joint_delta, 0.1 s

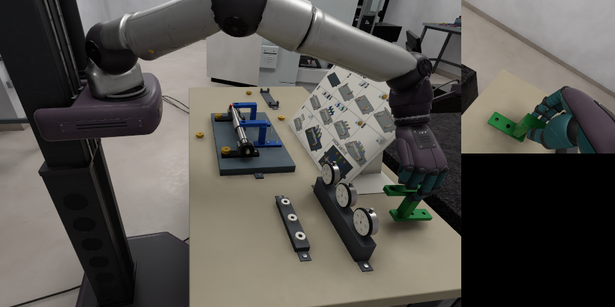R joints 42 71 44 49 103 -68 -77, 672 -365 980, 16 10 -98, -12 -99 -12, 16, tips 16 36 126, 22 67 128, 1 67 132, -10 40 66, -21 39 60. Torso joints 774. Base. Camera 186 -699 1331, 20 81 -55, 98 -22 4

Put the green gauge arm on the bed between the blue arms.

R501486507497507486489485t501534485i499482495m502485495r500500500l500500500 B500500500
